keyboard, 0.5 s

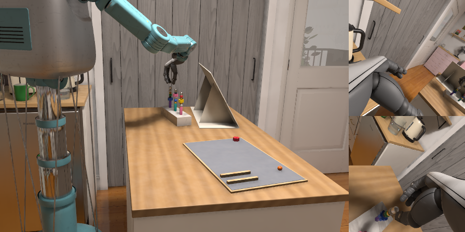R -12 275 1670, 0 100 1, -64 0 77, 22, tips 15 28 125, 24 65 125, 6 66 125. L -676 164 1769, 85 37 -38, -36 -12 -93, 96, tips 15 12 123, 21 -106 124, 4 -106 125. Base. Camera 463, 0 27 96, 100 -2 0

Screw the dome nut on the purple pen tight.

R> f21 s1
